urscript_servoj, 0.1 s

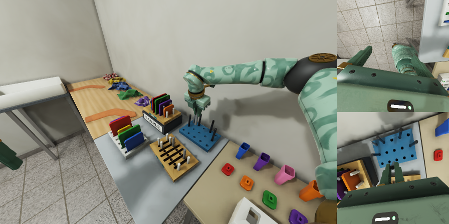R joints 128 47 -121 95 -121 102 -96, 555 -348 194, 10 -28 -95, -95 -31 -1, 11. L joints 135 60 -107 111 151 -119 90, 448 301 283, -1 0 -100, 0 -100 0, 110. Torso joints 258. Base. Head -22 35. Camera 181 -33 529, 76 -31 -58, -38 -93 0
servoj([2.2270, 0.8243, -2.1164, 1.6574, -2.1126, 1.7814, -1.6791]) # right
rq_move(230) # right
servoj([2.3617, 1.0476, -1.8682, 1.9320, 2.6332, -2.0848, 1.5685]) # left
rq_move(0) # left
set_torso([0.258])
set_base([0.000, 0.000, 0.0000])
set_head([-0.3889, 0.6147])

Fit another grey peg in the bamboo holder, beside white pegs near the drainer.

servoj([2.2348, 0.7276, -2.0724, 1.6931, -2.0817, 1.8477, -1.5693]) # right
rq_move(255) # right
set_base([0.000, 0.000, 0.0001])
set_head([-0.3912, 0.6148])
